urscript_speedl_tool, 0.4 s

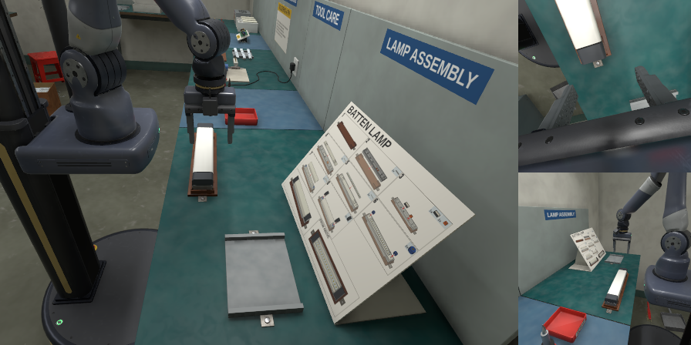R -87 352 641, 1 100 0, 99 -1 13, 80. Base. Camera 527, 5 57 82, 100 -9 0

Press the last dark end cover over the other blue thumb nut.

speedl(in_tool([-0.004, 0.010, -0.015, 0.00, 0.00, 0.00]), a=5)
rq_move(70)
set_base([0.000, 0.000, 0.000])
